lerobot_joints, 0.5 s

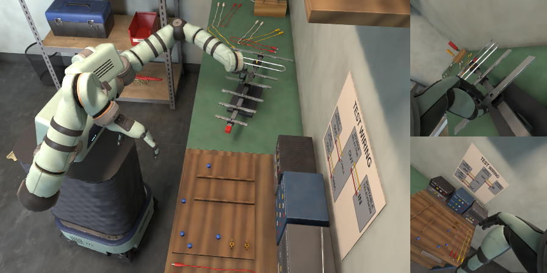R joints 141 80 -55 89 159 -152 107, 483 -264 454, 0 0 -100, 100 0 0, 81, tips 13 -10 103, 18 89 104, 3 90 105. L joints 114 85 -95 89 111 -119 156, 602 471 113, 4 3 -100, -4 -100 -3, 7, tips 13 -30 105, 18 -49 106, 3 -49 105. Torso joints 93. Base. Camera 814 -737 1134, -20 62 -76, 95 30 -1
{"right_j1.pos": 141.5, "right_j2.pos": 79.8, "right_j3.pos": -55.2, "right_j4.pos": 89.4, "right_j5.pos": 158.7, "right_j6.pos": -152.0, "right_j7.pos": 107.1, "right_grip.pos": 100, "right_thumb_x.pos": 12.6, "right_thumb_y.pos": -10.4, "right_thumb_z.pos": 103.3, "right_index_x.pos": 17.8, "right_index_y.pos": 89.0, "right_index_z.pos": 104.3, "right_middle_x.pos": 3.4, "right_middle_y.pos": 89.6, "right_middle_z.pos": 105.3, "left_j1.pos": 114.4, "left_j2.pos": 84.6, "left_j3.pos": -95.2, "left_j4.pos": 89.1, "left_j5.pos": 110.5, "left_j6.pos": -119.0, "left_j7.pos": 155.6, "left_grip.pos": 8, "left_thumb_x.pos": 13.0, "left_thumb_y.pos": -29.9, "left_thumb_z.pos": 104.6, "left_index_x.pos": 18.4, "left_index_y.pos": -48.7, "left_index_z.pos": 105.5, "left_middle_x.pos": 3.3, "left_middle_y.pos": -49.4, "left_middle_z.pos": 105.1, "t1.pos": 92.8, "forward.pos": 0.0, "left.pos": 0.0, "turn_left.pos": 0.0}

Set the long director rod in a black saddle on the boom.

{"right_j1.pos": 141.5, "right_j2.pos": 79.8, "right_j3.pos": -55.2, "right_j4.pos": 89.4, "right_j5.pos": 158.7, "right_j6.pos": -152.0, "right_j7.pos": 107.1, "right_grip.pos": 100, "right_thumb_x.pos": 12.6, "right_thumb_y.pos": -10.3, "right_thumb_z.pos": 103.3, "right_index_x.pos": 17.8, "right_index_y.pos": 89.0, "right_index_z.pos": 104.3, "right_middle_x.pos": 3.4, "right_middle_y.pos": 89.6, "right_middle_z.pos": 105.3, "left_j1.pos": 114.1, "left_j2.pos": 84.5, "left_j3.pos": -95.3, "left_j4.pos": 89.3, "left_j5.pos": 110.3, "left_j6.pos": -118.7, "left_j7.pos": 155.8, "left_grip.pos": 0, "left_thumb_x.pos": 15.6, "left_thumb_y.pos": -50.1, "left_thumb_z.pos": 96.5, "left_index_x.pos": 16.9, "left_index_y.pos": -35.2, "left_index_z.pos": 100.3, "left_middle_x.pos": 3.9, "left_middle_y.pos": -41.9, "left_middle_z.pos": 101.5, "t1.pos": 92.8, "forward.pos": 0.0, "left.pos": 0.0, "turn_left.pos": 0.0}
